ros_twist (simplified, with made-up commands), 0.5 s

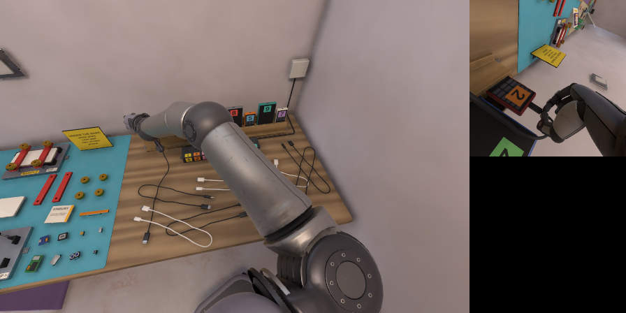R 766 -80 999, 74 -49 -45, 55 83 -1, 0, tips 13 30 91, 16 43 91, 6 38 53, -9 36 47. Base. Head -35 52. Camera 112 -44 1483, 50 -36 -79, -58 -81 0

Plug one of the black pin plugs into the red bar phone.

twist: {linear: {x: 0.000, y: 0.000, z: 0.002}, angular: {x: 0.00, y: 0.01, z: 0.00}}
gripper: {position: 0.007}
thumb: {thumb_x: -0.004, thumb_y: -0.039, thumb_z: 0.015}
index: {index_x: -0.008, index_y: 0.045, index_z: 0.015}
middle: {middle_x: -0.002, middle_y: -0.003, middle_z: 0.016}
ring: {ring_x: 0.000, ring_y: -0.005, ring_z: 0.015}
cmd_vel: {linear: {x: 0.000, y: 0.000}, angular: {z: 0.000}}
head: {pan: 0.00, tilt: 0.00}
